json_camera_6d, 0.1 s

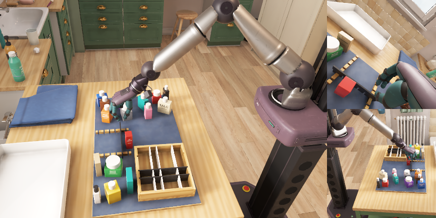R -175 33 1150, -10 79 61, -97 7 -25, 13, tips 15 33 124, 24 60 125, 6 61 125, -10 40 66, -22 39 59. Base. Camera 872, 6 -78 -63
{"arm": {"position": [-0.175, 0.033, 1.150], "rotation": [0.239, 0.614, -0.753, -0.966, 0.071, -0.249], "gripper": 0.013, "thumb": [0.015, 0.033, 0.124], "index": [0.024, 0.060, 0.125], "middle": [0.006, 0.061, 0.125], "ring": [-0.010, 0.040, 0.066], "little": [-0.022, 0.039, 0.059]}, "base": [0.000, 0.000, 0.000]}

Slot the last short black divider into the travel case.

{"arm": {"position": [-0.184, 0.025, 1.158], "rotation": [0.177, 0.626, -0.759, -0.979, 0.034, -0.201], "gripper": 0.013, "thumb": [0.015, 0.034, 0.124], "index": [0.024, 0.060, 0.125], "middle": [0.006, 0.061, 0.125], "ring": [-0.010, 0.040, 0.066], "little": [-0.021, 0.039, 0.059]}, "base": [0.000, 0.000, 0.000]}
